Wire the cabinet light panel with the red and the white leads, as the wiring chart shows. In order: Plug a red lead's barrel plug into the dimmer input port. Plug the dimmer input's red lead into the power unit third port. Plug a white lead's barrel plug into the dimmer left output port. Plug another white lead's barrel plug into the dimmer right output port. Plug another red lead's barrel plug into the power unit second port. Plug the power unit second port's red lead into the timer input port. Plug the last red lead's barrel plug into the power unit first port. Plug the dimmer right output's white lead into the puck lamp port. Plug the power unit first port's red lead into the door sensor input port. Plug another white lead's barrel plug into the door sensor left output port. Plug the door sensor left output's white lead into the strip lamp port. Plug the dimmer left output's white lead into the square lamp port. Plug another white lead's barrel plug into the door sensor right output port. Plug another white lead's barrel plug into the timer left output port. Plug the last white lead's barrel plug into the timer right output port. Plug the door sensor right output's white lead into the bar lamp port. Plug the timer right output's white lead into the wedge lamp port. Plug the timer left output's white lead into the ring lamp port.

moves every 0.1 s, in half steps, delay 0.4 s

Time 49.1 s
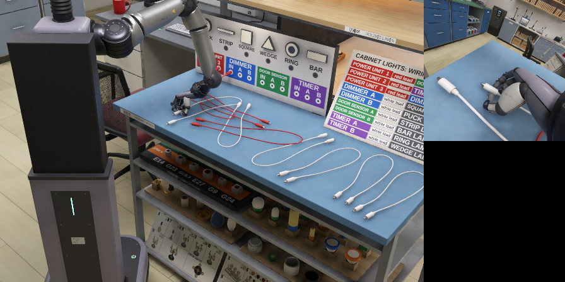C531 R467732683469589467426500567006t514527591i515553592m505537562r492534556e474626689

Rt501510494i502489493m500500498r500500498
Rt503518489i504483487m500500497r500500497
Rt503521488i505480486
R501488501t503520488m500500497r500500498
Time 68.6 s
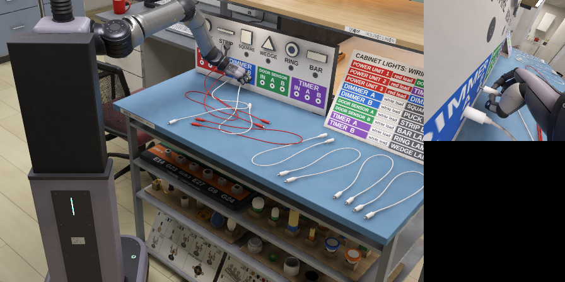C531 R536719730547583529569485429002t512527590i516546592m505538552r491536546e473631692

Rt505520489i504481486
Rt506521487i505479483
R497496506501498499500
R500496508504496496500t506521487
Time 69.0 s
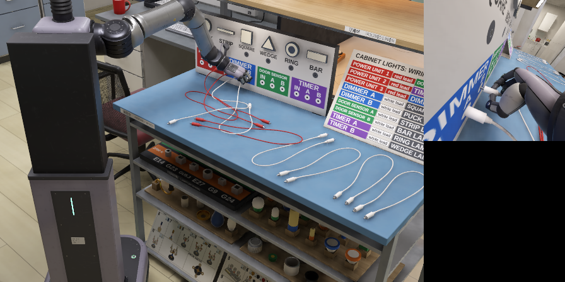C531 R536719731547583530570485430001t511528590i516546592m505537553r491536546e472631692

R502496511506492495500
R504496516507490493500
R503496519507490496500
R503496521506492497500
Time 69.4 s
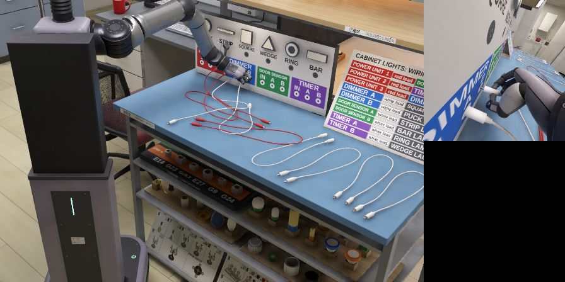C531 R536719731548583531570485430000t511529590i516546592m505537553r491536546e472631692

R503496524
R505496528
R506496530
hold
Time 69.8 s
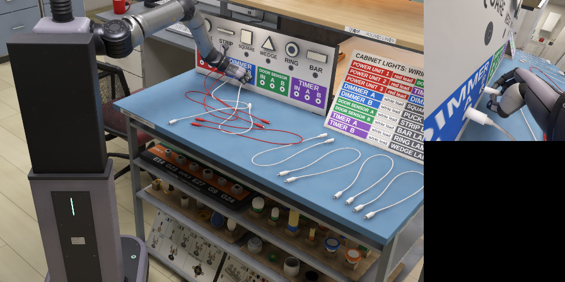C531 R537719731549580535572486432000t509529590i515546592m505537553r491536546e472631692

hold
R499498520
R497498514
R494498511
